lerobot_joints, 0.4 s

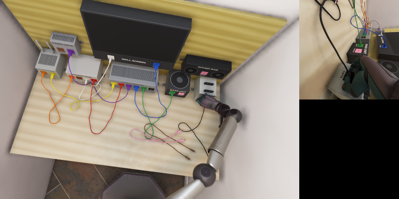R joints 46 92 70 17 -18 72 -148, 747 -323 58, 71 -6 -70, 3 100 -6, 9, tips 20 29 106, 18 62 107, 6 45 63, -10 43 55, -22 42 50. Torso joints 620. Base. Camera 312 88 1158, 33 -7 -94, 11 -99 11
{"j1.pos": 45.7, "j2.pos": 91.5, "j3.pos": 70.2, "j4.pos": 17.1, "j5.pos": -17.8, "j6.pos": 71.9, "j7.pos": -148.0, "grip.pos": 10, "thumb_x.pos": 20.5, "thumb_y.pos": 29.5, "thumb_z.pos": 106.2, "index_x.pos": 18.0, "index_y.pos": 62.3, "index_z.pos": 106.6, "middle_x.pos": 6.3, "middle_y.pos": 45.4, "middle_z.pos": 63.0, "ring_x.pos": -10.0, "ring_y.pos": 43.5, "ring_z.pos": 55.3, "little_x.pos": -22.1, "little_y.pos": 42.1, "little_z.pos": 50.4, "t1.pos": 620.4, "forward.pos": 0.0, "left.pos": 0.0, "turn_left.pos": 0.0}

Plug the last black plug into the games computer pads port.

{"j1.pos": 47.4, "j2.pos": 90.6, "j3.pos": 70.0, "j4.pos": 20.2, "j5.pos": -17.8, "j6.pos": 70.7, "j7.pos": -147.2, "grip.pos": 11, "thumb_x.pos": 19.5, "thumb_y.pos": 29.0, "thumb_z.pos": 105.5, "index_x.pos": 17.8, "index_y.pos": 62.8, "index_z.pos": 106.6, "middle_x.pos": 6.4, "middle_y.pos": 45.4, "middle_z.pos": 63.1, "ring_x.pos": -10.1, "ring_y.pos": 43.8, "ring_z.pos": 54.9, "little_x.pos": -21.5, "little_y.pos": 41.2, "little_z.pos": 51.3, "t1.pos": 620.5, "forward.pos": -0.3, "left.pos": 0.0, "turn_left.pos": 0.0}
